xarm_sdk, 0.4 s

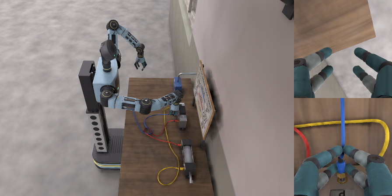R 573 -112 912, -8 0 -100, 7 100 -1, 0, tips 18 -8 132, 19 8 132, -19 9 131, -19 -16 131. L 290 381 1011, 0 0 -100, -92 39 0, 36, tips 19 26 131, 19 -26 131, -19 -26 131, -19 26 131. Base. Camera 345 -1311 2342, 1 69 -72, 100 1 1
right.set_servo_cartesian([573.5, -112.0, 912.1, -179.7, -4.9, 176.0])
right.set_gripper_position(0)
right.move_thumb(17.8, -8.0, 131.9)
right.move_index(18.6, 7.9, 131.7)
right.move_middle(-18.6, 9.4, 130.8)
right.move_ring(-18.6, -16.4, 130.7)
left.set_servo_cartesian([290.3, 380.7, 1010.8, 179.8, -0.2, -113.0])
left.set_gripper_position(277)
left.move_thumb(18.8, 26.3, 130.7)
left.move_index(18.6, -26.2, 130.7)
left.move_middle(-18.6, -26.0, 130.9)
left.move_ring(-18.6, 26.5, 130.7)
base.move(0.0, 0.0, 0.0)

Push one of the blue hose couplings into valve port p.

right.set_servo_cartesian([590.6, -111.9, 912.1, -179.6, -4.4, 175.9])
right.move_thumb(19.1, 11.7, 121.2)
right.move_index(18.6, -20.4, 114.4)
right.move_middle(-18.6, -15.6, 116.0)
right.move_ring(-18.6, 9.4, 118.0)
left.set_servo_cartesian([291.3, 380.8, 1010.4, 179.7, -0.2, -113.0])
left.move_thumb(18.8, 26.2, 130.7)
left.move_index(18.6, -26.5, 130.6)
left.move_middle(-18.6, -26.0, 131.0)
left.move_ring(-18.6, 26.4, 130.7)
base.move(0.0, 0.2, 0.0)
